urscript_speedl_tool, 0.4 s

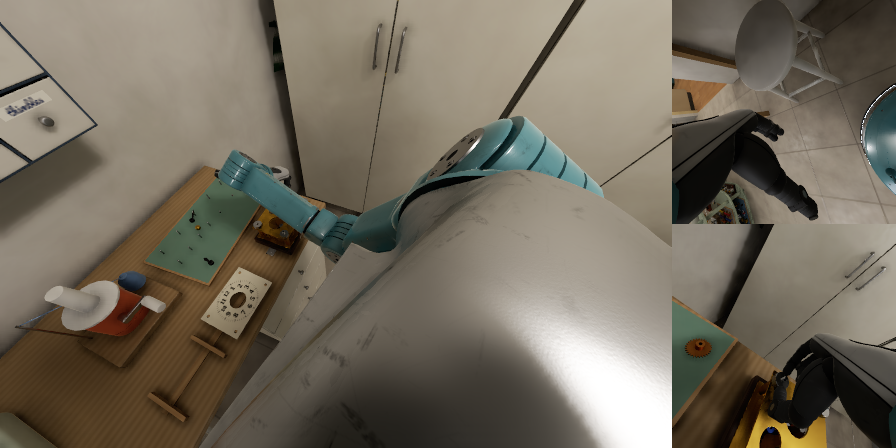R -170 531 464, -1 100 1, 49 0 87, 11, tips 16 28 107, 18 63 108, 6 45 63. L -203 751 -303, 58 77 -27, 81 -51 28, 96, tips 15 12 123, 21 -106 124, 4 -106 125. Base. Camera 1362, 0 83 56, 100 0 0

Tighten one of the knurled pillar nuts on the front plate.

speedl(in_tool([0.000, 0.000, -0.001, 0.00, 0.00, 0.00]), a=5) # right
rq_move(202) # right
set_thumb([0.002, -0.011, -0.001]) # right
set_index([-0.003, 0.023, -0.001]) # right
set_middle([0.000, -0.006, 0.020]) # right
speedl(in_tool([0.000, 0.000, 0.000, 0.00, 0.00, 0.00]), a=5) # left
rq_move(0) # left
set_thumb([0.000, 0.000, 0.000]) # left
set_index([0.000, 0.000, 0.000]) # left
set_middle([0.000, 0.000, 0.000]) # left
set_base([0.000, 0.000, 0.000])
